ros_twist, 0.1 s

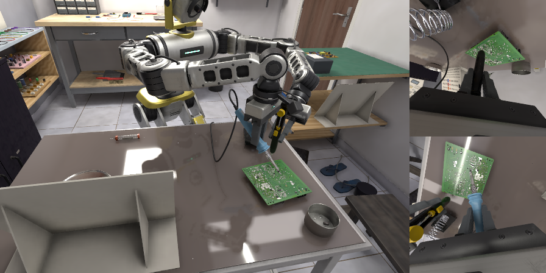R 566 -116 877, 0 0 -100, 19 -98 0, 19. L 566 -14 840, 14 -73 -67, 98 19 0, 21. Base. Camera 869 -575 1242, -62 54 -57, 64 77 3

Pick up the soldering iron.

right_twist: {linear: {x: 0.037, y: 0.082, z: -0.004}, angular: {x: 0.00, y: 0.00, z: 0.00}}
right_gripper: {position: 0.000}
left_twist: {linear: {x: 0.000, y: 0.000, z: 0.000}, angular: {x: 0.00, y: 0.00, z: 0.00}}
left_gripper: {position: 0.000}
cmd_vel: {linear: {x: 0.000, y: 0.000}, angular: {z: 0.00}}
